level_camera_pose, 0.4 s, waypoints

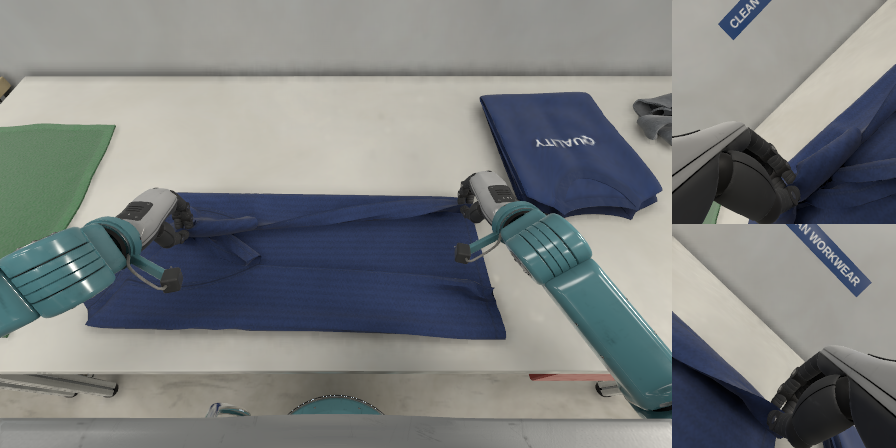R 244 490 356, 0 93 37, 1 -37 93, 2, tips 16 41 122, 20 57 124, 4 58 124. L -253 453 278, 0 97 23, 0 23 -97, 1, tips 16 -42 122, 20 -57 124, 4 -57 124. Base. Head 0 57. Camera 1331, 0 84 54, 100 0 0
R561623339500593537501463593002t500500500i500500500m500500500 L437613319500597523500523403001t500500500i500500500m500500500 B500500500 E500500

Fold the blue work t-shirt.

R561624338500592540501460592001t500503499i500497499m500499500 L437618316500597525500525403000t500498499i500502499
